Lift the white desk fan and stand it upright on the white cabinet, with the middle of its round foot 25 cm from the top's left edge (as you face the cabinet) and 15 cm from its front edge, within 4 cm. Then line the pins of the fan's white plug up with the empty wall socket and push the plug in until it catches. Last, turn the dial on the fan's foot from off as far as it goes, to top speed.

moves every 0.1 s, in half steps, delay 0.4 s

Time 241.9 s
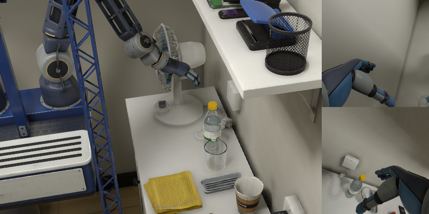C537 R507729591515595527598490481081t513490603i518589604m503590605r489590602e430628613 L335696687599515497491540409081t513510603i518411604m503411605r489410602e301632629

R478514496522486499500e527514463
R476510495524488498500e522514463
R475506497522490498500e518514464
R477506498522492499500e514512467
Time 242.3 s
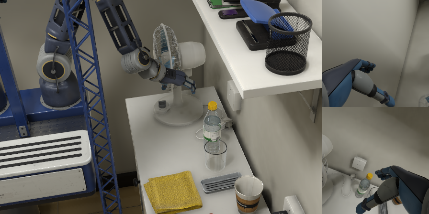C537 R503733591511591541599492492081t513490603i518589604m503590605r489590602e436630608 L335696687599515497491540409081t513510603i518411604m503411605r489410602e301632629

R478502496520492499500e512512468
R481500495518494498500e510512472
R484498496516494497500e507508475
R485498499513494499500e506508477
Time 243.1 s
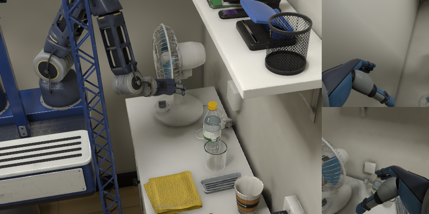C537 R494734591506574567599490503081t513490603i518589604m503590605r489590602e443636593 L335696687599515497491540409081t513510603i518411604m503411605r489410602e301632629

hold
hold
hold
hold
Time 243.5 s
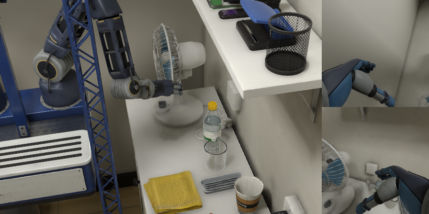C537 R492734591506571570599489503081t513490603i518589604m503590605r489590602e444637591 L335696687599515497491540409081t513510603i518411604m503411605r489410602e301632629

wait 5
R500518511506502500500t500503501i500498501m500499500r500498500e526516503
R503540527513506500500t500509502i500495501m500497500r500495500e558536511
R505562544519508501500t500503501i500498501m500499500e587560519
R503576555522510499500t500513503i500493502m500494501r500494500e602582523
R503586561523510500500t500502500i500496500m500495500e598594513
R504588563525512501500t500503500m500490500r500495500e584600497
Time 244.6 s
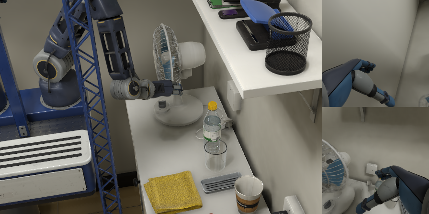C537 R492735592506570571599489502081t513490603i518589604m503589605r489590602e446638592 L335696687599515497491540409081t513510603i518411604m503411605r489410602e301632629

R504588563526512499500m500496499r500495500e575608487
R502588563526512499500t500500499i500498499m500495500r500495500e568614489
R504582559523510500500t500501499i500496500m500495500r500495500
R504572553521510501500t500502499i500495500r500495500
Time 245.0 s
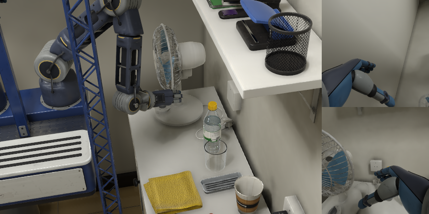C537 R493753606512556582599490493070t513500606i518581606m503584606r490582602e470659595 L335696687599515497491540409081t513510603i518411604m503411605r489410602e301632629

R502556541517508500500t500503500i500495500m500495500
R500540528511506500500t500505500i500496500
R501520513506504500500t500506500
Rt500514500i500494500m500496500
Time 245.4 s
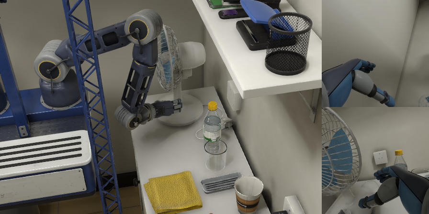C537 R494771619519541589598492483065t513500605i518578605m503577605r490576602e482683593 L335696687599515497491540409081t513510603i518411604m503411605r489410602e302632628

Rt500502500i500498500m500499500
Ri500501500
Rt500495500i500502500m500502500
hold
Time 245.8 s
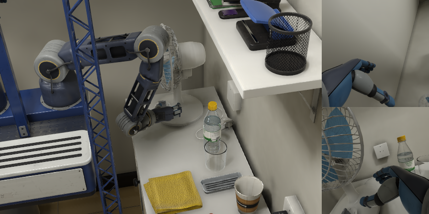C537 R495778625522534591597494479057t513504605i518574605m503573605r490574602e484691593 L335696687599515497491540409081t513510603i518411604m503411605r489410602e302632628

Rm500501500
hold
hold
R508506495497504501500
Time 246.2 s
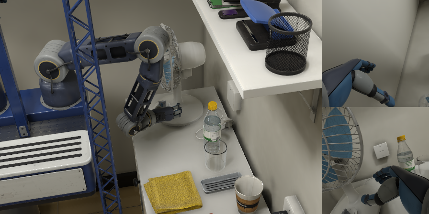C537 R495778625522534591597494478054t513506605i518572605m503573605r490574602e484691593 L335696687599515497491540409081t513510603i518411604m503411605r489410602e301632628

R519516488492510504500
R527524484490516505500
R533530480489522507500
R538534478486524508500
R542534479486526508500
R537532480486524508500
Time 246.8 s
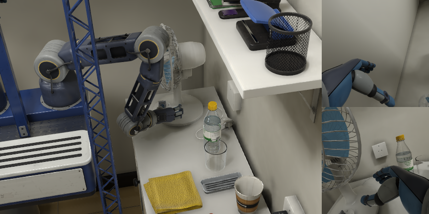C537 R498780623526538589596495474054t513506605i518572605m503573605r490574602e485691594 L335696687599515497491540409081t513510603i518411604m503411605r489410602e301632628

R532528482489520507500
R525522486492516505500
R517514489492512504500
R508506495
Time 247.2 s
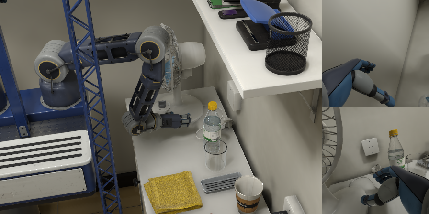C537 R505787620537546580591496460054t513506605i518572605m503573605r490574602e485692595 L335696687599515497491540409081t513510603i518411604m503411605r489410602e301632628

hold
hold
hold
hold
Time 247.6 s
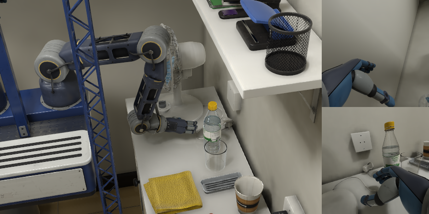C537 R511793616545554571586496449054t513506605i518572605m503573605r490574602e486693597 L335696687599515497491540409081t513510603i518411604m503411605r489410602e301632628

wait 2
Rt500499500i500501500m500499500
Rt500496500i499505500m500489497r500494499
R501500498t500490500i497511500m501472483r500477491
Rt500486499i496513499m501467467r501462472
Rt500487498i496511498m501475465r502467458
Ri498506498m500489474r502483463
Rm501497487
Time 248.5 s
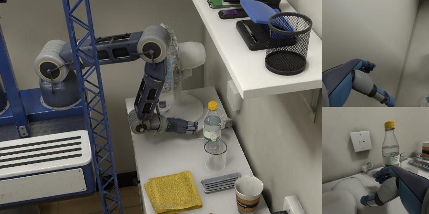C537 R511793616545554571586496449055t513504605i517575605m504567604r490570602e486693597 L335696687599515497491540409081t513510603i518411604m503411605r489410602e301632628

Rm501500494
Rr500500498
Rm500500499
Rt500504502i499497502
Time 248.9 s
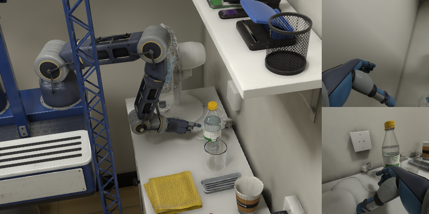C537 R512793616545554571586496449060t512490603i513588604m505536565r492534558e486693597 L335696687599515497491540409081t513510603i518411604m503411605r489410602e301632628

R508500507506498502500t500503501
R521502518514494503500t500505502i499495502
R533506527519492505500t500506502i500493502r500500499
R539508534523490506500t500503501i500498501
R542506537524488505500t500504500i500496500
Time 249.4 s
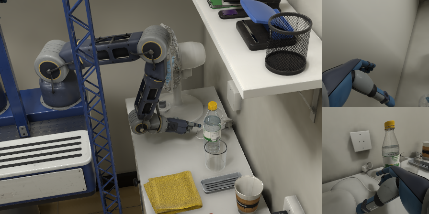C537 R512793617545553572586497449058t512492604i513587604m505537563r492534556e486693597 L335696687599515497491540409081t513510603i518411604m503411605r489410602e301632628

R542506537524488505500t500505499i500496499
R544504536522490504500t500509499i500490499
R548500531516494504500t500509499i500490499
R550494521504498500500t500504500i500496500
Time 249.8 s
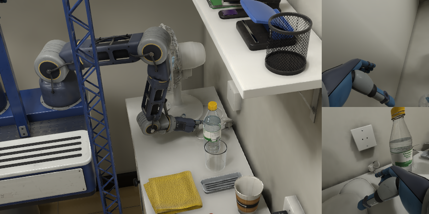C537 R520794625537542583589508456050t513496605i512582606m505537563r492534555e486695597 L335696687599515497491540409081t513510603i518411604m503411605r489410602e301632628

R545490510495500496500i500498500
R538486501489502494500t500506500i500493500m500500499
R531484497488504493500t501516499i502483499m500500497r500500498
R525486495487506495500t500499500i500499500m500500499r500500499
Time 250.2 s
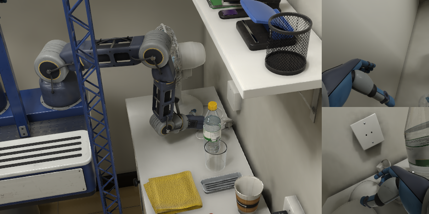C537 R528795631532533589591515462037t513505604i512572605m505537563r492534555e486697597 L335696687599515497491540409081t513510603i518411604m503411605r489410602e301632628

R524486494485506494500t500498500m500500501r500500501
R524486494485506494500
R525486495486506493500
R524486494488504493500
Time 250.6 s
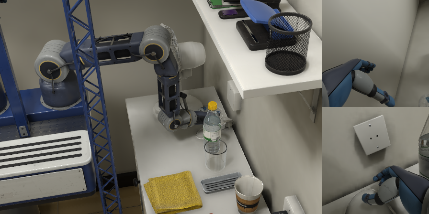C537 R537792632535539585591508459022t513515604i513561605m505537561r492534554e486694601 L335696687599515497491540409081t513510603i518411604m503411605r489410602e301632628

R522488493489504496500
R514490497492504497500
R505494498496502499500
hold
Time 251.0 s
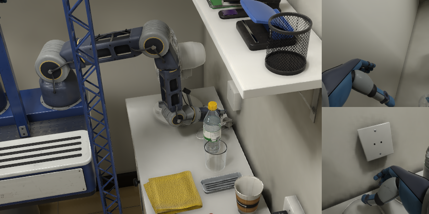C537 R543789631541546579589499455032t513509604i512569605m505537563r492534556e486691605 L335696687599515497491540409081t513510603i518411604m503411605r489410602e301632628

hold
hold
R501500498500502500500
R503504492496506500500e500500489
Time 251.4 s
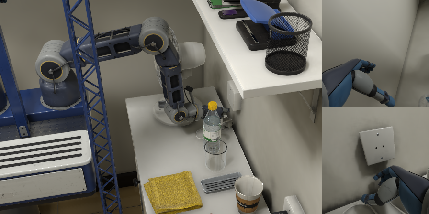C537 R545788630542548577588496454032t513509604i512569605m505537563r492534556e486690606 L335696687599515497491540409081t513510603i518411604m503411605r489410602e301632628

R505506487492510505500e497496469
R507508481488514508500e492492446
R506506483487516512500e488492434
R506500485486512514500e485490431
R503492491490508515500e484486441
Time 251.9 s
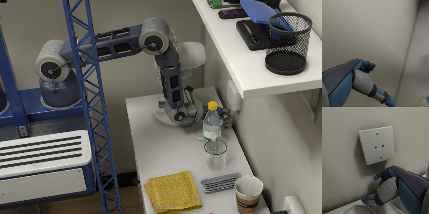C537 R545789629545551573587496450032t513509604i512569605m505537563r492534556e486690603 L335696687599515497491540409081t513510603i518411604m503411605r489410602e301632629

R502490494493504512500e485488454
R501492498497502508500e490492471 L499500497
R501494498e495498485
hold
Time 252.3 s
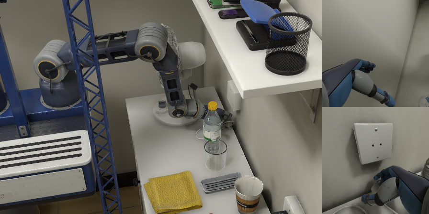C537 R547790626546562564582499442032t513509604i512569605m505537563r492534556e483688590 L335696687599515497491540409081t513510603i518411604m503411605r489410602e301632629

hold
hold
R502502494499500502500t500499500i500502500
R505504493497502503500t500497500i500504500e504494518
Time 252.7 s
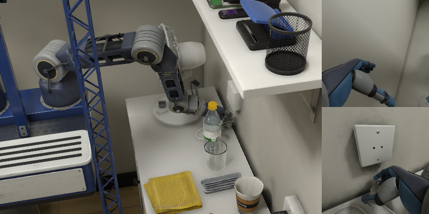C537 R547789626544565562581501442032t513509604i512569605m505537563r492534556e482687586 L335696687599515497491540409081t513510603i518411604m503411605r489410602e301632629

R505504491496504505500e506492530
R505506493496504505500t500496500i500504500e505490532
R505506491496504505500e505494527
R505506493496504505500t500497500i500502500e505494527
R503508492496504505500e505498527
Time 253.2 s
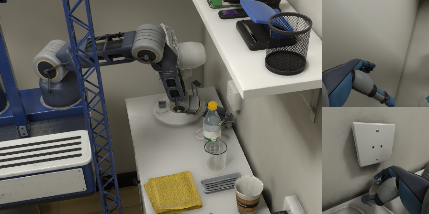C537 R547790625544566561581501441034t513507604i512572605m505537563r492534556e482687587 L335696687599515497491540409081t513510603i518411604m503411605r489410602e301632629

R503510492497504503500t500501500i500499500e505502525
R504512495497504503500t500501500i500499500
R501514496497504503500i500498500
R501514498497502503500t500505500i500494500m500500499r500500499
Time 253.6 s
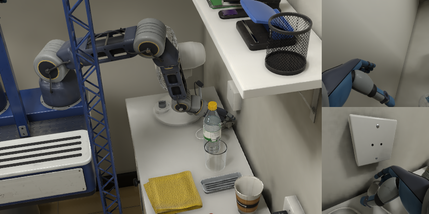C537 R548792623543570557579503438040t513504605i512575605m505537563r492534556e483685595 L335696687599515497491540409081t513510603i518411604m503411605r489410602e301632629

R501514496497502503500t500502500i500498500m500500499r500499500
R501516496t500505500i500495500r500500499
R499514497499502502500t500499500i500502500m500500501r500500501
R499508497499502502500t500499500m500500501
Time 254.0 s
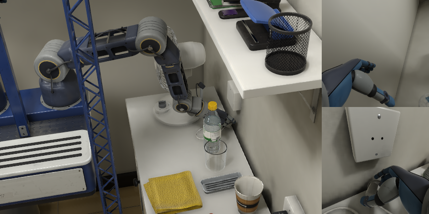C537 R549795623542572554577503436037t513505605i512573605m505537562r492534556e484687598 L335696687599515497491540409081t513510603i518411604m503411605r489410602e301632629

Ri500502500
hold
Rt500505500i500495500r500500499
hold
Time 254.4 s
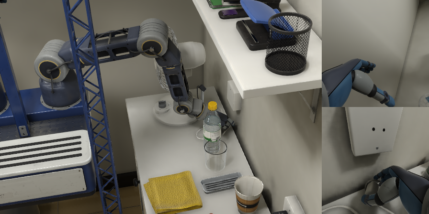C537 R549798622542574553576503435034t513507605i512571605m505537562r492534556e485689599 L335696687599515497491540409081t513510603i518411604m503411605r489410602e301632629

Ri500495500
Rt500504500i500495500
Rt500504500i500495500
Ri500495500
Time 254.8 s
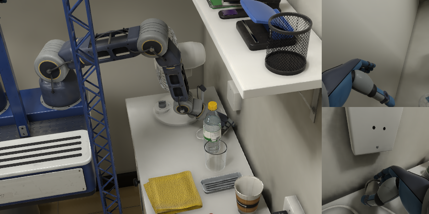C537 R549798622542574553576503435031t513509605i512569605m505537563r492534555e485689600 L335696687599515497491540409081t513510603i518411604m503411605r489410602e301632629

Rt500504500i500495500
Rt500499500i500495500
Rt500499500i500495500
Ri500494500
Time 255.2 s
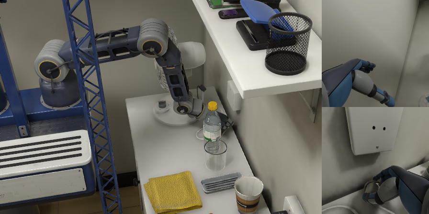C537 R549798622542574553576503435024t513513605i512564605m505537563r492534555e485689600 L335696687599515497491540409081t513510603i518411604m503411605r489410602e301632629

Ri500494500
Ri500494500
Ri501493500
Ri501493500
Ri501493500
Ri501493500
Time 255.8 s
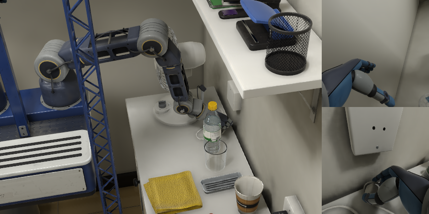C537 R549798622542574553576503435024t513511605i512559606m505537563r492534555e485689600 L335696687599515497491540409081t513510603i518411604m503411605r489410602e301632629

Ri501493500
Ri501493500
Ri501492499
Ri501492498
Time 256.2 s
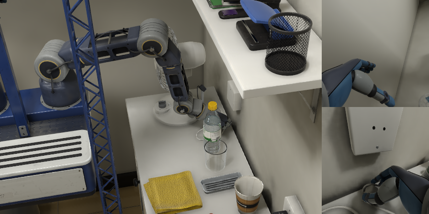C537 R549798622542574553576503435020t513512605i513552606m505537563r492534555e485689600 L335696687599515497491540409081t513510603i518411604m503411605r489410602e301632629

Rt500506499
Rt501516497i502487494m500500498r500500499
Rt502528493i504478488m500500497r500500497
Rt502532489i506473482
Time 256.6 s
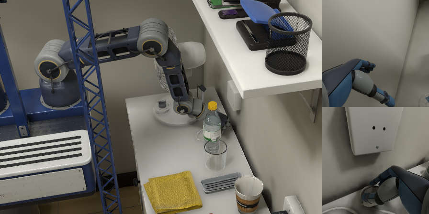C537 R549798622542574553576503435015t513512605i515543606m505537563r492534555e485689600 L335696687599515497491540409081t513510603i518411604m503411605r489410602e301632629

Rt501524492i504480487m500500497
Rt500516496i503486492m500500497r500500498
Rt500511497i502491495r500500498
Rt500512497m500500497r500500498
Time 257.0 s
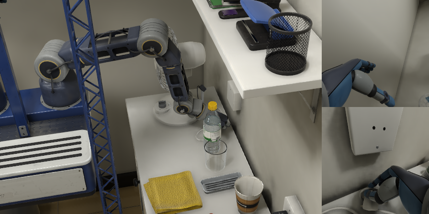C537 R549798622542574553576503435001t514522603i516534602m505537560r492534553e485689600 L335696687599515497491540409081t513510603i518411604m503411605r489410602e301632629

Rt500513497r500500498
Rm500500498r500500498
Rm500500498r500501498
Rm500500498r500501498
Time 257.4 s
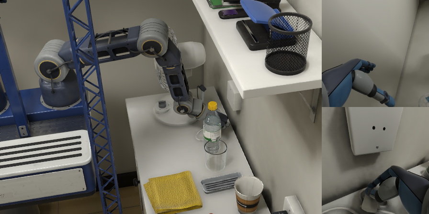C537 R549798622542574553576503435000t514524604i515535603m505537558r492534551e485689600 L335696687599515497491540409081t513510603i518411604m503411605r489410602e301632629

hold
Rm500501498r500501499
hold
Rr500501499
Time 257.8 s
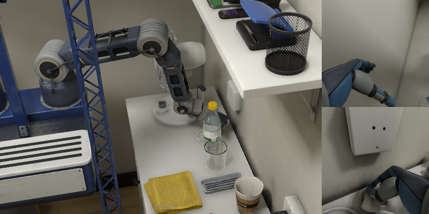C537 R549798622542574553576503435000t514525604i515536603m505537555r492534549e485689600 L335696687599515497491540409081t513510603i518411604m503411605r489410602e301632629

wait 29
R500490500499498502500i502491495m500500501r500500501
R500480500498494506500t499507499i500500499m500499504r500499504
R498478499496492505500t498501500i498513502m500500505r500498506
R496484499498494506500t499498501i498516502m500498507r500499505
R495490502498494506500t499494501i498520501m500499506r500499505
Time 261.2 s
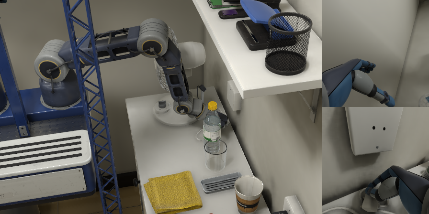C537 R549798622542574553576503435000t514526604i515536603m505538552r492536547e485688600 L335696687599515497491540409081t513510603i518411604m503411605r489410602e301632629

R493492502498492506500t500495500i499513500m500500505
R490496503498492506500t500493500i500510500m500500502r500499503
R491496501498494506500i500504500
R490496503498494506500t500493500i500506500
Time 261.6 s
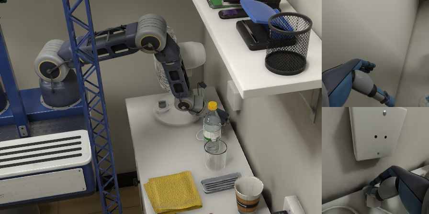C537 R549794623536576553579505439004t513526604i513549605m505536559r492534552e483683600 L335696687599515497491540409081t513510603i518411604m503411605r489410602e301632629

R491496501498492506500t500494500
R490496503498492506500t500493500i500507500
R490496503498494506500
R489498502498494506500t500493500i500506500
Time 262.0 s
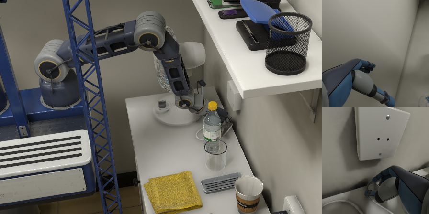C537 R546794623530579553582507443017t513519604i513560605m505536562r492533556e483681599 L335696687599515497491540409081t513510603i518411604m503411605r489410602e301632629

R491498501498494506500
R494496500499496504500
hold
hold
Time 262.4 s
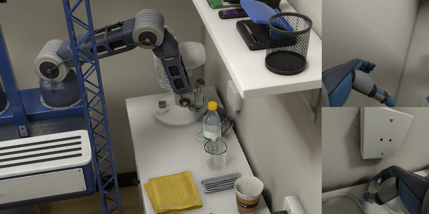C537 R545794624525581554584510447026t513513604i513567605m505536562r492533556e482680599 L335696687599515497491540409081t513510603i518411604m503411605r489410602e301632629

R501500498
hold
hold
hold
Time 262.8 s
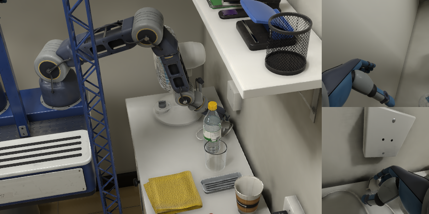C537 R543793624521582553585511449033t512508604i513570605m505536562r492533556e481679599 L335696687599515497491540409081t513510603i518411604m503411605r489410602e301632629

R501500498499498497500
R505502498496496494500e501510485
R510504497489494490500e503516475
R512504492484494486500e502520471
R512504490482494485500e502522471
R509504486481496489500e502522473
R507502488484496492500e501516479
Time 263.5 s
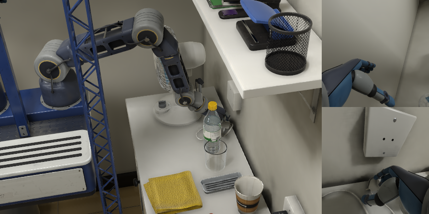C537 R544794624522583552587507451033t512508604i513570605m505536562r492533556e482681597 L335696687599515497491540409081t513510603i518411604m503411605r489410602e301632629

R503502491491498495500e500510487
hold
hold
R500498500
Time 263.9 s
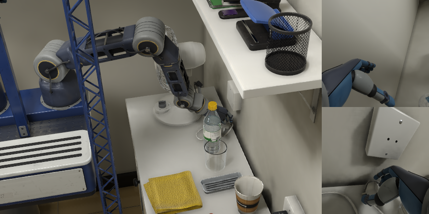C537 R547795622529587541588493454033t512508604i513570605m505536562r492533556e482685591 L335696687599515497491540409081t513510603i518411604m503411605r489410602e301632629

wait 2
R501506498498500499500
R501514496497498497500e507512515
R501518496495498496500e509514521
R501518496495498496500e509514522
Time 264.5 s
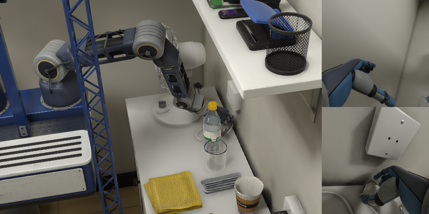C537 R547795621530587539589490455033t512508604i513570605m505536562r492533556e482685591 L335696687599515497491540409081t513510603i518411604m503411605r489410602e301632629

R501518496493498495500e509514522
R501516498495498496500e508514520
R499508497
hold
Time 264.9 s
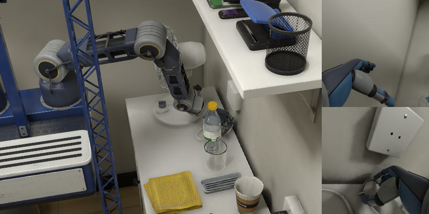C537 R547798621531587538589488456033t512508604i513570605m505536562r492533556e484687593 L335696687599515497491540409081t513510603i518411604m503411605r489410602e301632629

hold
R501498498t500506500i500494500
hold
Rt500506500
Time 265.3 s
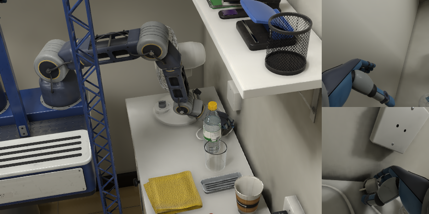C537 R547801621533588535589484458033t512508604i513571605m505536562r492533556e485690597 L335696687599515497491540409081t513510603i518411604m503411605r489410602e301632629

Rt500504500i500496500
Rt500504500i500496500
Ri500496500
Rt500505500i500495500
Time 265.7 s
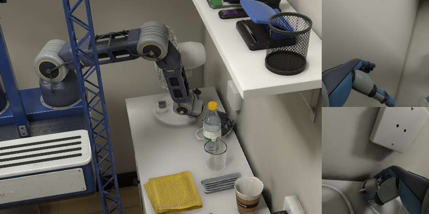C537 R548801621533588535589484457026t513512604i513566605m505536562r492533556e485690597 L335696687599515497491540409081t513510603i518411604m503411605r489410602e301632629

Rt501517497i501483497m500500498r500500498
Rt502529491i503473491m500500497
Rt503532489i504470489r500500497
Rm500500497
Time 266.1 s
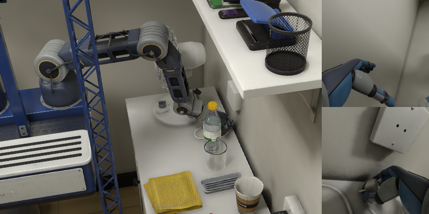C537 R548801621533588535589484457023t512514605i513564605m505536562r492533556e485690597 L335696687599515497491540409081t513510603i518411604m503411605r489410602e301632629

Ri505471489m500500497r500500498
Ri501470488r500500498
Rt504531488m500500497r500500498
Rt504533488i505470488r500500498
